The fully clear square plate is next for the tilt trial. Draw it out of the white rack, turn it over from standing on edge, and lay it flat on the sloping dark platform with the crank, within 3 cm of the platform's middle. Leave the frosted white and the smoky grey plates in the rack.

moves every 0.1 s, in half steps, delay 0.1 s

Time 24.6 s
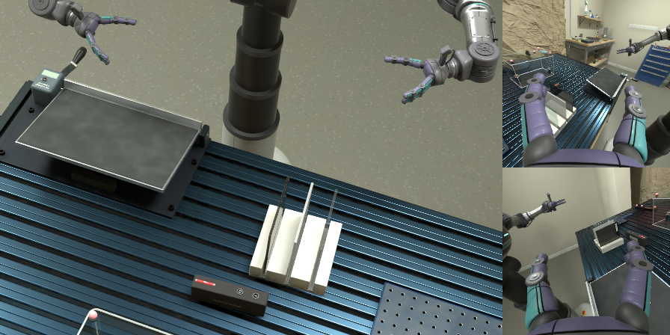C552 R455798560587507452452527417083t500450596i508549597m492549597e429761623 L591784529404507475474497597083t500550596i508451597m492451597e632784595

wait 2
Le502484498
Le504472501
Le502476498
Le502480500
Le502478498
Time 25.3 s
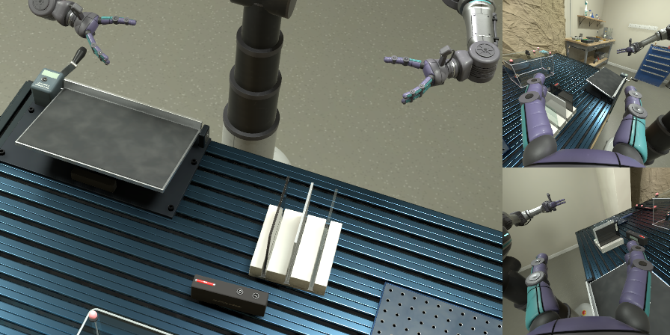C552 R455798560587507452452527417083t500450596i508549597m492549597e429761623 L591784529403507475474497597083t500550596i508451597m492451597e633779595

Le502476498
Re500500498 Le500476498
Le498480498
Re500500500 Le498480498
R497498504 L496504497500496500500t500497500i500503500m500503500
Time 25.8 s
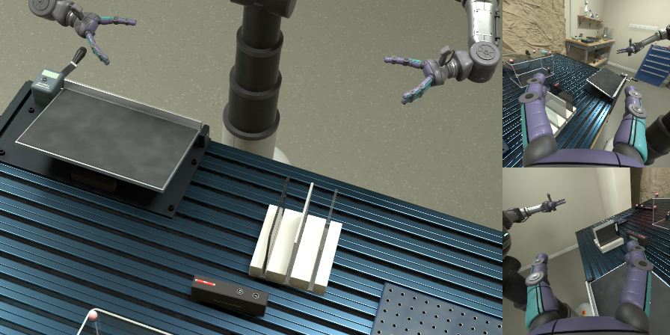C552 R455798560587507452452527417083t500450596i508549597m492549597e429761623 L591784529404507475474497597083t500550596i508451597m492451597e633773595

R486500509 L485524485504482503500t500494500i500506500m500506500
R472500517 L472546470507466504500t500491500i500509500m500509500e498498498
R463500521 L458568455515450499500t500490500i500510500m500510500
R458498524 L454580447520440492500t500490500i500511500m500511500
R453498527 L455578450526440483500t500492500i500511500m500511500
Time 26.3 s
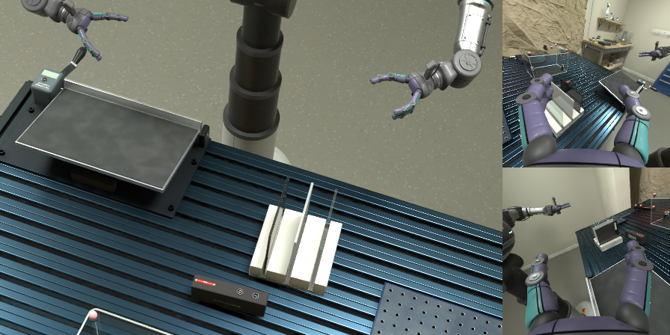C552 R450798563587507452452527417083t500450596i508549597m492549597e428762625 L585793522412508453452491587071t500541596i508460597m492460597e633772594

R451500531 L458574455534444476500t500494500i500511500m500511500
R449500530 L461568459539452469500t500495500i500511500m500511500
R449500530 L467560464544460464500t500494500i500511500m500511500
R449500530 L472554470547464461500t500493500i500505500m500505500
R451500529 L474546476549472461500t500492500i500505500m500505500
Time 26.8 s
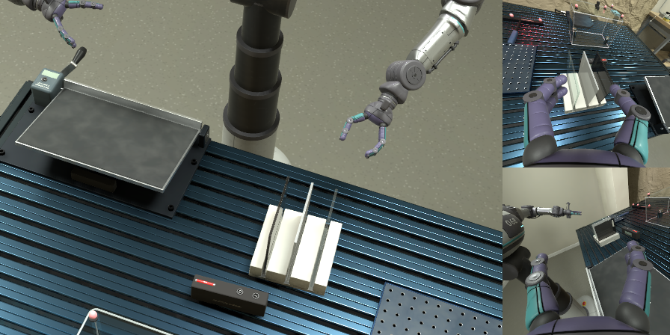C552 R436798571587507452452527417083t500450596i508549597m492549597e428765628 L575813509450545427415486550045t500531596i508475597m492475597e629776582

R455500527 L479534481549478463500t500492500i500504500m500504500
R458500524 L484526488543482468500t500496500
R465498521 L489518496534488476500t500495500
R474498517 L494510499524492483500t500495499i500504499m500504499
L498504500512496490500t500499500i500501500m500501500
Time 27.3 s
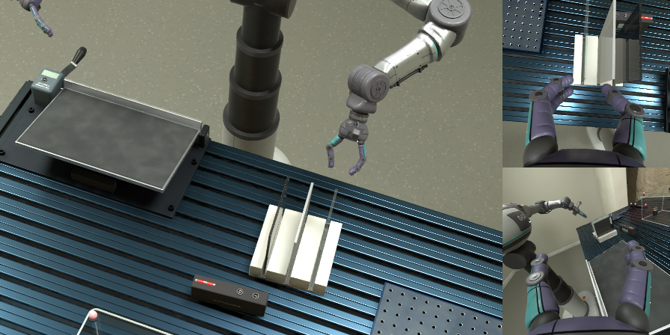C552 R424798578587507452452527417083t500450596i508549597m492549597e427769627 L569823505482583447404498529030t500522597i508481597m492481597e618778564

R498500502 L500500500505498497500t500499500
Li500499500m500499500
Lt500499500
L501506496t500497500i500503500m500503500
L497528483498500502500i500501500m500501500
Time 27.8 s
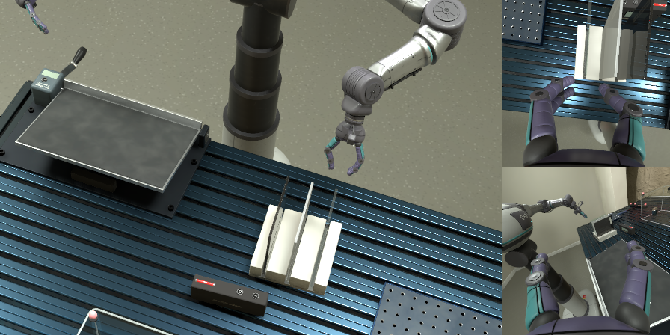C552 R423798579587507452452527417083t500450596i508549597m492549597e427770626 L569824505487587452404500527027t500520596i508482597m492482597e616778562

L494548472t500489497i500508498m500508498
L490556467t500498500i500502500m500502500
L492554470t500493498i500505499m500505499
L494540478t500502501i500499501m500499501
L497524487
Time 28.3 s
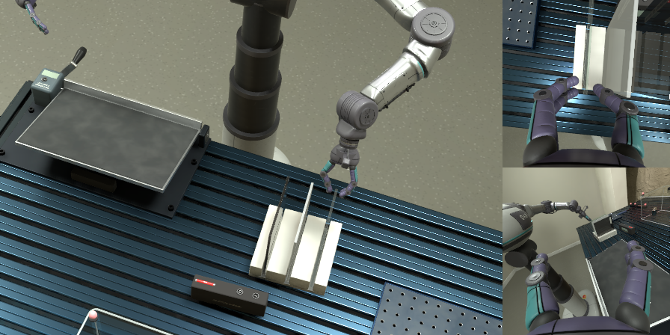C552 R423798579587507452452527417083t500450596i508549597m492549597e427770626 L567836498486586452404500527015t500513595i508487596m492487596e610782557

hold
L500502500
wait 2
Lt500498500i500503500m500503500
Lt500495500i500505500m500505500
Li500505500m500505500
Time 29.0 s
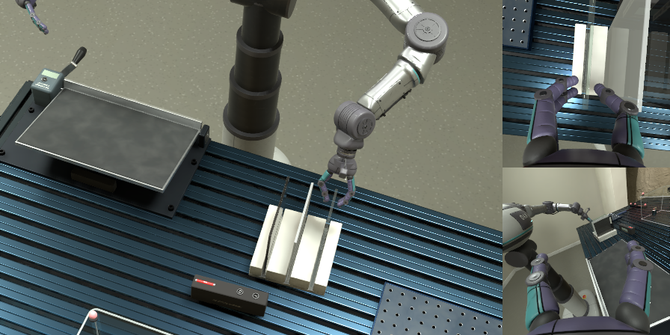C552 R423798579587507452452527417083t500450596i508549597m492549597e427770626 L567839496486586451404500527017t500514596i508486597m492486597e608783556

Lt500495500i500505500m500505500
Lt500495500i500505500m500505500
Lt500495500i500506500m500506500
Lt500495500i500506500m500506500
Lt500498499i500502499m500502499
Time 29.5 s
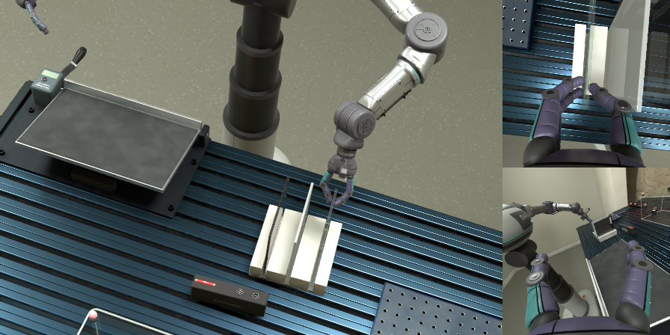C552 R423798579587507452452527417083t500450596i508549597m492549597e427770626 L567839496486586451404500527003t500507596i508493597m492493597e608783556

Lt500486492i500510494m500510494
Lt500477484i500517489m500518489
L500494500t500474479i500521486m500521486
L500478500
L500460502i500521487m500521487
L500442500t500476481
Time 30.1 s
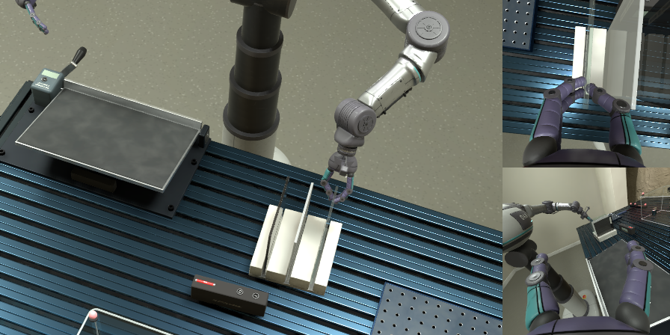C552 R423798579587507452452527417083t500450596i508549597m492549597e427770626 L567836496486586452404500527000t500505595i508495596m492495596e608783556

L500424500
L500406500
L500394500
L500390502
L500390500
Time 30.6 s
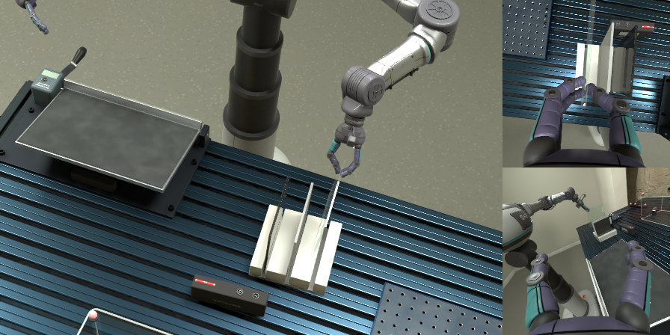C552 R423798579587507452452527417083t500450596i508549597m492549597e427770626 L567812496487586451404500527000t500505595i508494597m492495596e611774557

L498390500
L487396505i500522486e485470493
L459414520496504497500
L434438533493510492500
L420464539488518489500
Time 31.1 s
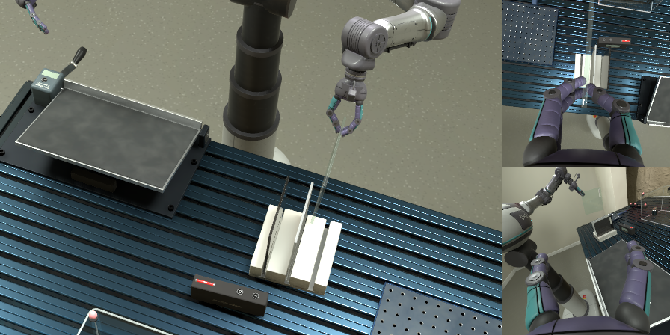C552 R423798579587507452452527417083t500450596i508549597m492549597e427770626 L561785499487586450404502529000t500505595i508494597m492495596e608765556

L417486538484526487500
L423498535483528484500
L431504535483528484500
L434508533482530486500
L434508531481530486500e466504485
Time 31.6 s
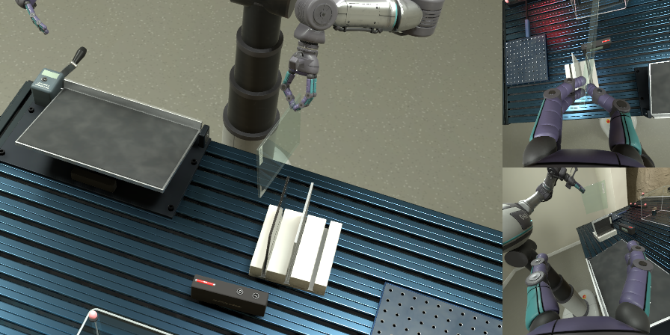C552 R423798579587507452452527417083t500450596i508549597m492549597e427770626 L540783509485580442416521550000t500505595i508494597m492495596e598760552

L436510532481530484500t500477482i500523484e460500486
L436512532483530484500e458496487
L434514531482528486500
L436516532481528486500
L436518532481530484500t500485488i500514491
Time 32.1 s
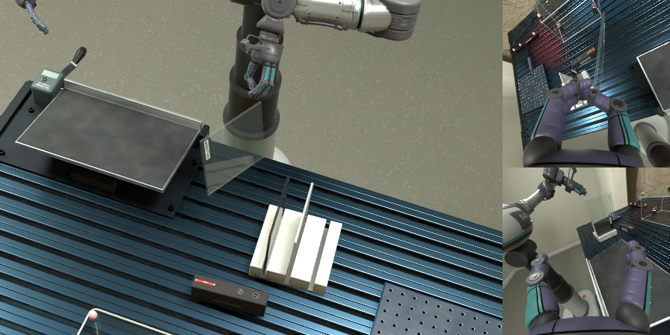C552 R423798579587507452452527417083t500450596i508549597m492549597e427770626 L521786518479571433437542565000t500493588i508506590m492504592e587760548

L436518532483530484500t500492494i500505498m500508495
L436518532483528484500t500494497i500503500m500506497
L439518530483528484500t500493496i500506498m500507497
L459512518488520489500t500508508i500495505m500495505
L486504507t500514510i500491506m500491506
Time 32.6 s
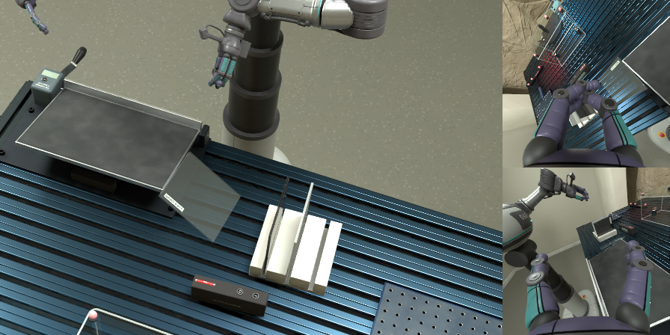C552 R422798579587507452452527417083t500450596i508549597m492549597e427770626 L504791526470564429463561570000t500488586i508508591m492508591e572759547

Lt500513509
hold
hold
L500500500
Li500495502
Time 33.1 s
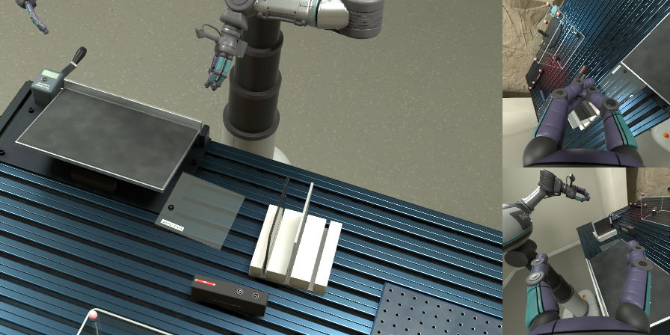C552 R422798579587507452452527417083t500450596i508549597m492549597e427770626 L503791526470563429465562570000t500493591i508504595m492503595e571759547

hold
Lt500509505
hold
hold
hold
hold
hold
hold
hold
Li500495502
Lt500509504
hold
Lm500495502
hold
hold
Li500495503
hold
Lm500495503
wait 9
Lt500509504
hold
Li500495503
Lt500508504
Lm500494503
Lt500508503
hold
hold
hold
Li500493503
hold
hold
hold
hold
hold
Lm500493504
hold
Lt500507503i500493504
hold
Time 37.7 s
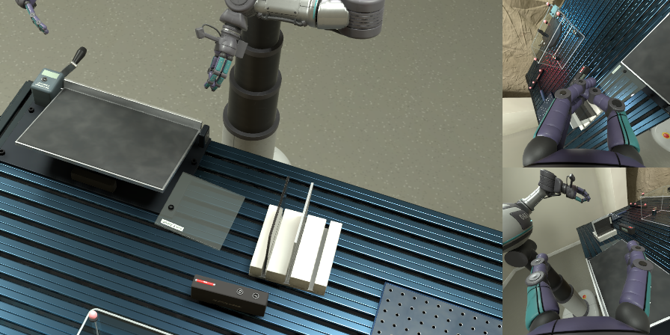C552 R422798579587507452452527417083t500450596i508549597m492549597e427770626 L503791526470563429465562570000t500497590i508505596m492505596e571759547

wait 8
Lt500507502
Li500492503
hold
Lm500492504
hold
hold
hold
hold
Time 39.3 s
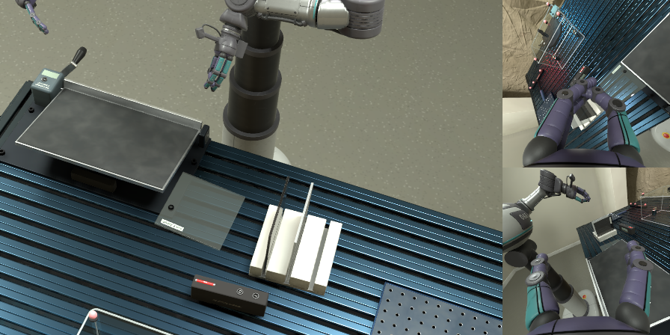C552 R422798579587507452452527417083t500450596i508549597m492549597e427770626 L503791526470563429465562570000t500498590i508506596m492506597e571759547

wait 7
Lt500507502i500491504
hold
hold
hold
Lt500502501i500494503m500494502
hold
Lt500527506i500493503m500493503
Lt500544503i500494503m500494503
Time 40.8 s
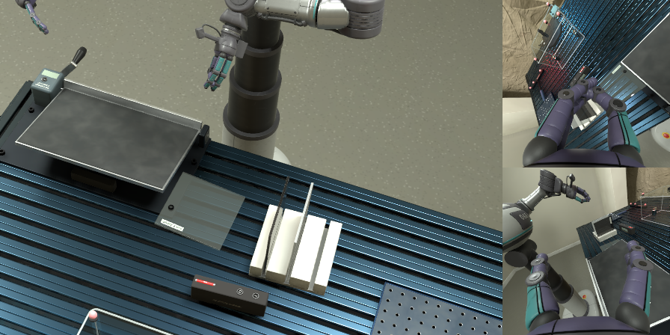C552 R422798579587507452452527417083t500450596i508549597m492549597e427770626 L503791526470563429465562570000t500498589i508506596m492506596e571759547

hold
Li500493503
Lt500500499i500506495m500506495
Lt500478499i500515487m500515487
Lt500471498i500517485m500517485
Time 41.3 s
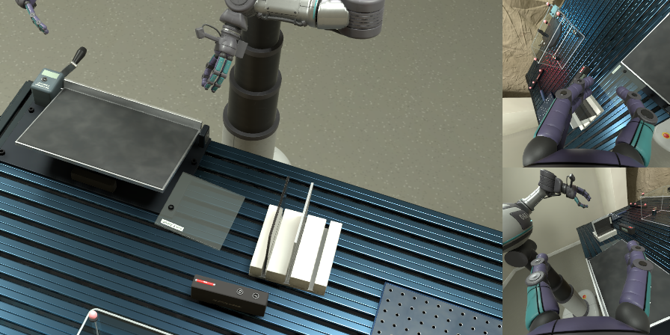C552 R422798579587507452452527417083t500450596i508549597m492549597e427770626 L503791526470563429465562570020t500536593i508505596m492505597e571759547

Lt500510500i500490504m500490504
Lt500516501
Lt500514501i500485509m500485509
Lt500499500
Lt500494500
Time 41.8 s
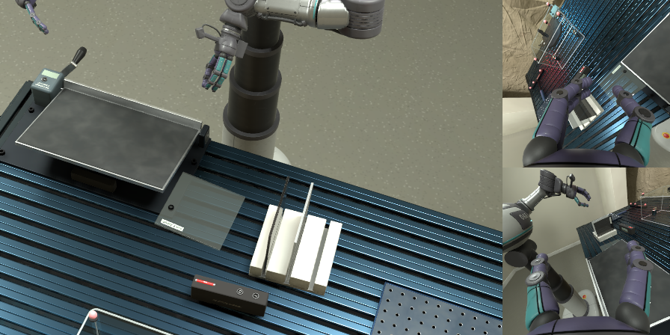C552 R422798579587507452452527417083t500450596i508549597m492549597e427770626 L503791526470563429465562570024t500535595i508500597m492500597e571759547

Li500499500m500499500
Lt500496501
Lt500495501
Lt500494501
Lm500500499
Lt500495500
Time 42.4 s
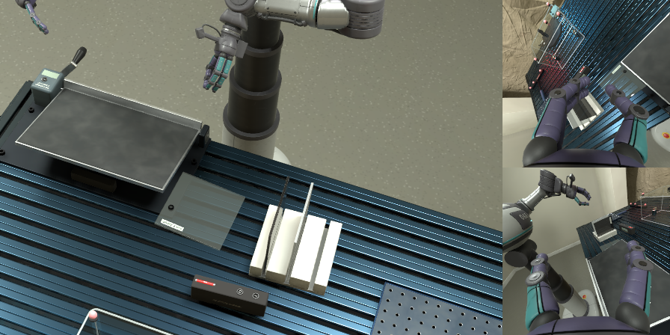C552 R422798579587507452452527417083t500450596i508549597m492549597e427770626 L503791526470563429465562570017t500526596i508499597m492499597e571759547

Lt500495500
Lt500495500
Lt500495500
Lt500495500
Lt500495500
Lt500495500
Lt500495500
R500488500 L498504491501496504500t500497500i500490500m500490501
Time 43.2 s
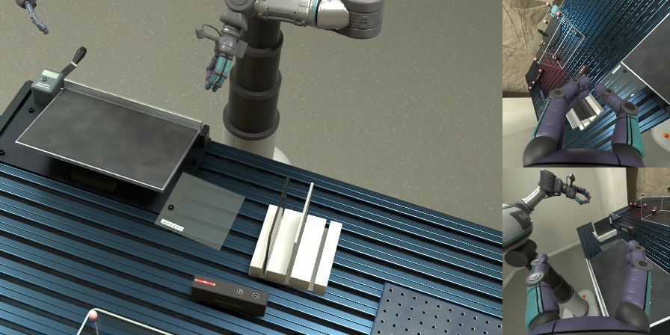C552 R422798579587507452452527417083t500450596i508549597m492549597e427770626 L503791526470563429465562570004t500514596i508499597m492499596e571759547

R500466500 L494514470505486513500t500502500i500487500m500487501
R502446500 L489524447511476527500t500506500i500484499m500484500
R502430500 L483534425517466538500t500510500i500485500m500486500
R500420500 L481540414520460543500t500511500i500486500m500486500
R500414502 L480542410519460545500t500512500i500487500m500487500
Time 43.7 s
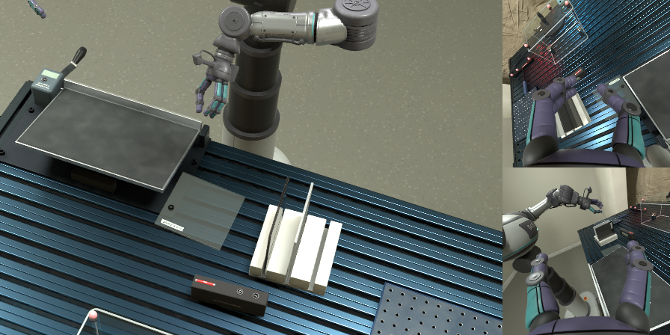C552 R423785579587507452452527417083t500450596i508549597m492549597e427765630 L500798512470564429438543565026t500519596i508482597m492482597e569765545

R502412502 L480540412517460544500t500512500i500488500m500487500
R502414500 L482536421518464541500t500512500i500488500m500488500
R500422500 L485530434515470534500t500512500i500488500m500488500
R500434500 L488524449511476527500t500512500i500488500m500488500
R502454500 L493516466507482518500t500511500i500488500m500488500
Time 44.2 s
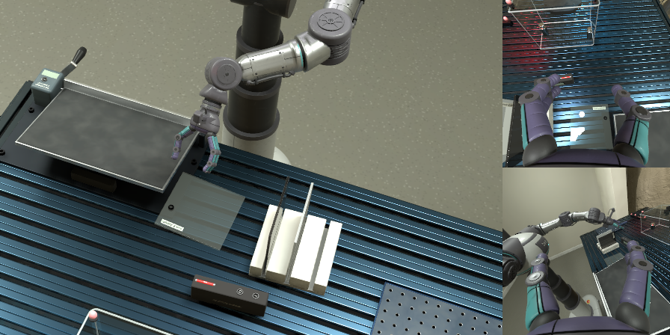C552 R422762579587507452452527417083t500450596i508549597m492549597e429756633 L495808491470565430410505543061t500537597i508464597m492464597e558776546

R502478500 L497508483502492509500t500510500i500488499m500488499
hold
Lt500505499
hold
R500502502 L502500502
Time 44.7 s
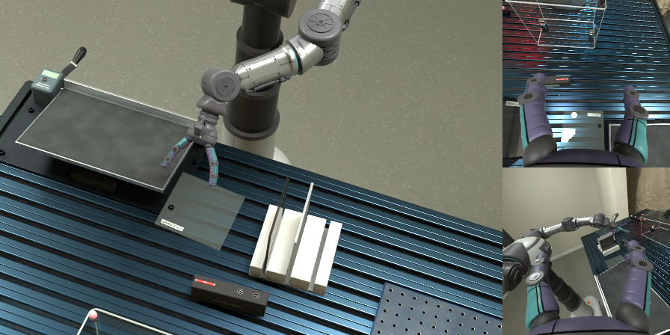C552 R423758579587507452452527417083t500450596i508549597m492549597e430754633 L494810488471564429407499538083t500549596i508451597m492451597e554778548

R500508502e500508498 L502508502t500501500e502514500
R500520500e500520498 L500518500e500526500
R500530500e500532500 L500528498e500534500
R500538500e500538500 L500538500e500538500
R502546500e500542502 L500548500e500544500
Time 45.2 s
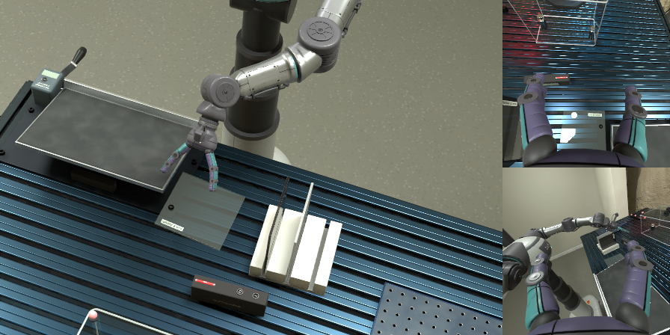C552 R422764579587507452452527417083t500450596i508549597m492549597e430758633 L495815488471564429407499538083t500550596i508451596m492451596e554783548

R502552500e500544502 L500552500e500546500
R500546500e500544500 L502546502e500544500
R500540500e500542500 L500538502e500542500
R500540500e500540500 L500538500e500540500
R500540502e500540500 L502542500e500540500
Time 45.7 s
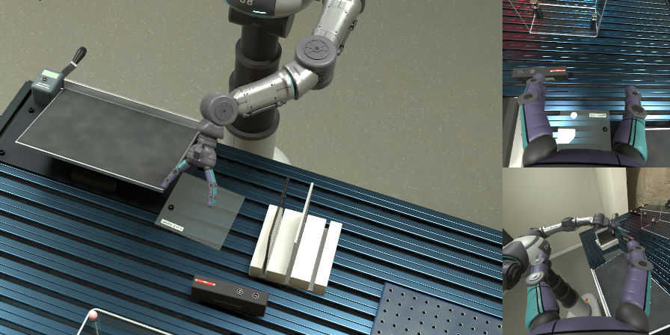C552 R423777579587507452452527417083t500450596i508549597m492549597e430770633 L494828488471564429407499538083t500550596i508451596m492451596e554795548

R502538502e500540500 L502538500e500540500
R502542500e500542500 L500540500e500542500
R500542500e500544500 L500544500e498544500
R500542500e500544500 L500542500e500542500
R500540500e500542500 L500540500e500542500
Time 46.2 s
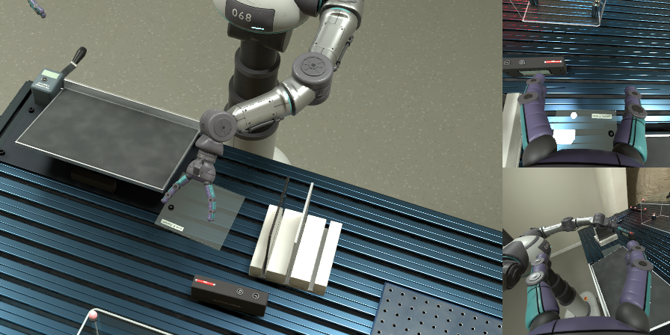C552 R423788579587507452452527417083t500450596i508549597m492549597e430782633 L495840488471564429407499538083t500550596i508451596m492451596e554807548

R500538500e500540500 L500538500e500540500
R502538500e500538500 L500538502e500538500
R502540500e500540500 L500542502e500542500
R500542500e500542500 L502542500e500544500
R500538500e500540500 L502536500e500538500
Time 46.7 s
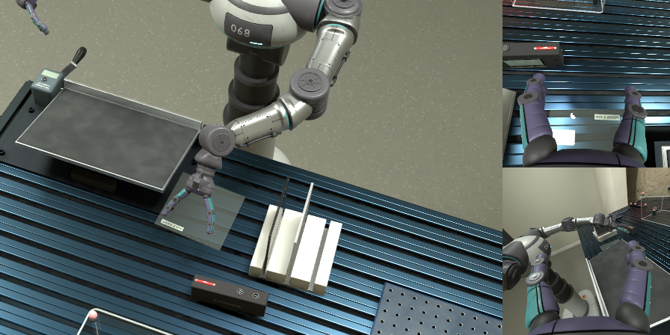C552 R423800579587507452452527417083t500450596i508549597m492549597e430793633 L494851488471564429407499538083t500550596i508451596m492451596e554818548

R500534502e500538500 L500534500e500536500
R500530502e500536498 L500532500e500536500
R500524500e502532498 L500524500e500530500
R502512500e500518498 L502512500
hold
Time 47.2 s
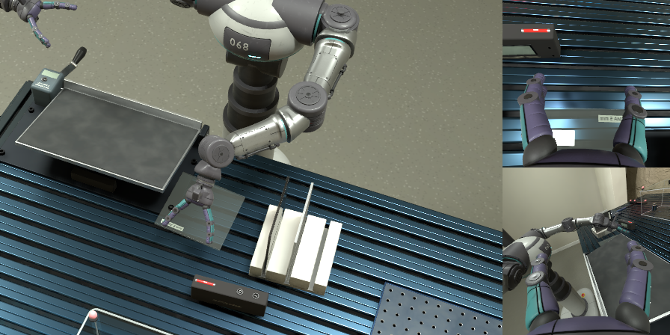C552 R422808579587507452452527417083t500450596i508549597m492549597e430803633 L495860488471564429407499538083t500550596i508451596m492451596e554828548

hold
L500500500
R500502500
hold
L500518500
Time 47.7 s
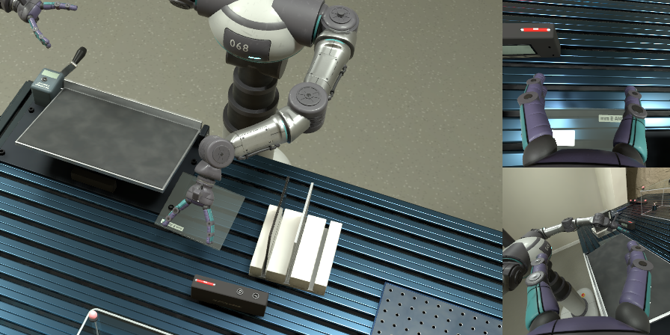C552 R423808579587507452452527417083t500450596i508549597m492549597e430804633 L495859488471564429407499538083t500550596i508451596m492451596e554829548

L500550500
L500562500
L500546500
L502526502
L503512507
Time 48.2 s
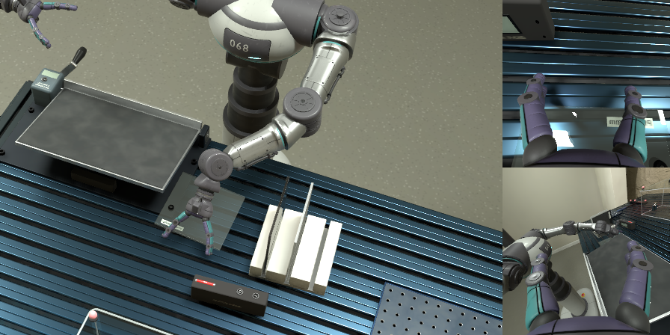C552 R423808579587507452452527417083t500450596i508549597m492549597e430804632 L495871488471564429407499538083t500550596i508451596m492451596e552834549

L508504510502500500500
L515502515
L525502519502500498500
L532502525503502496500m500501501
L539502531503504495500
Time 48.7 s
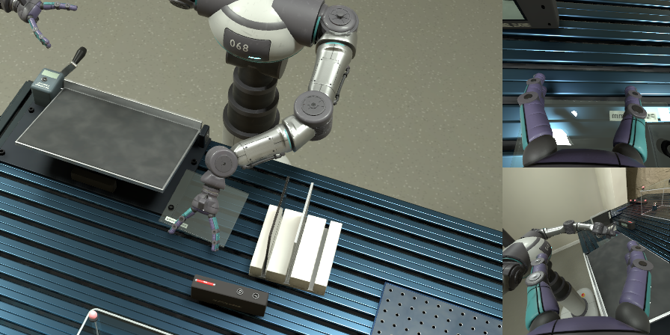C552 R423808579587507452452527417083t500450596i508549597m492549597e430804632 L498872492471565430408500538083t500550596i508451596m492450596e558834547

L544504536504504493500
L543504540506504493500
L540504543508504493500t500499500
L536504544508504493500e543498499
L526502540507502495500e533502501
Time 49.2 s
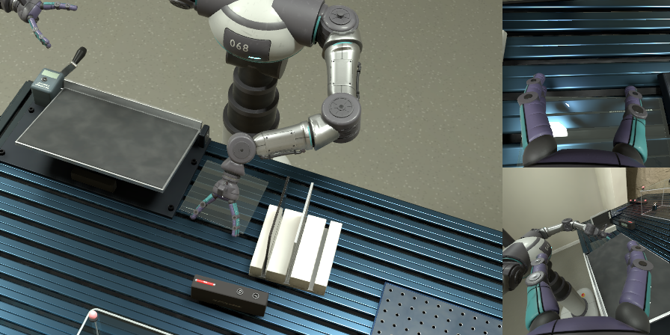C552 R423808579587507452452527417083t500450596i508549597m492549597e430804632 L509872502472570434409504542083t500550596i508451596m492450597e573832545

L517502528m500501500
L508502512m500502500
hold
hold
L506502511502500498500m500502501
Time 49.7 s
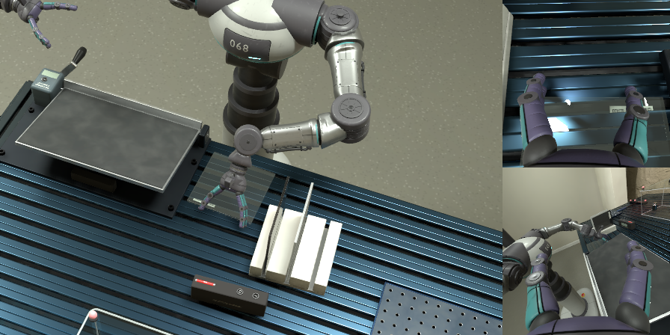C552 R423808579587507452452527417083t500450596i508549597m492549597e430804632 L512872507473572436410504543083t500550596i508451596m492450596e578833545

L512502523504500499500
L517502534504498499500t500500501m500502501
L522502541507496497500
L526502542507494497500
L526502542505492497500
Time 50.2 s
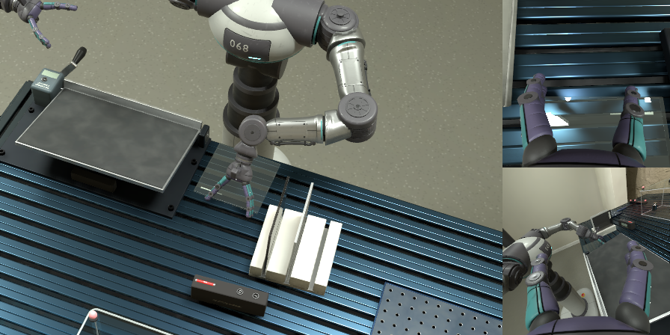C552 R423808579587507452452527417083t500450596i508549597m492549597e430804632 L517872515475575438409504541083t500551596i508451596m492450596e581832545

L523502535504492499500t500499500
L517502528504494499500m500502501
L512502521t500498500
L507500514502498500500e504508503
hold
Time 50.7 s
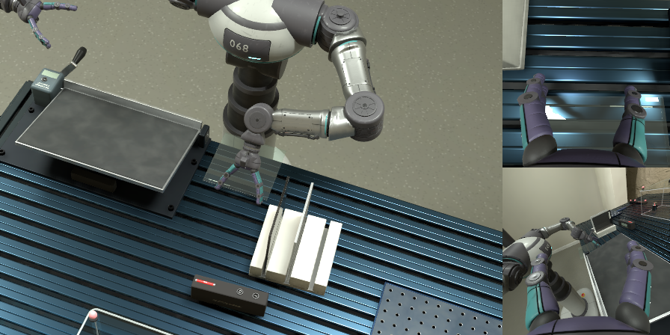C552 R423808579587507452452527417083t500450596i508549597m492549597e430804632 L521872523479577439407504537083t500550596i508451596m492451597e585831546

hold
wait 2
Lt500501500
R500494500 L500496500
R500484500e500486500 L500486500e500486500
R502472500e500472502 L500474500m500501500e500472500
